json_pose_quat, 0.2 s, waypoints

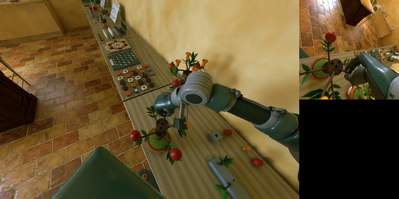R 358 118 1171, 19 -14 -97, -18 97 -17, 3, tips 15 37 124, 24 56 125, 6 55 125, -10 43 56, -22 41 51. Base. Camera 116 40 1595, 50 34 -79, 56 -83 0
{"arm": {"position": [0.358, 0.118, 1.171], "rotation": [0.087, -0.096, 0.988, -0.079], "gripper": 0.003, "thumb": [0.015, 0.037, 0.124], "index": [0.024, 0.056, 0.125], "middle": [0.006, 0.055, 0.125], "ring": [-0.010, 0.043, 0.056], "little": [-0.022, 0.041, 0.051]}, "base": [0.000, 0.000, 0.000]}

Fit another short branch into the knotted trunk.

{"arm": {"gripper": 0.000, "thumb": [0.017, 0.047, 0.121], "index": [0.023, 0.051, 0.124], "middle": [0.006, 0.050, 0.123], "ring": [-0.010, 0.043, 0.055], "little": [-0.021, 0.041, 0.051]}}
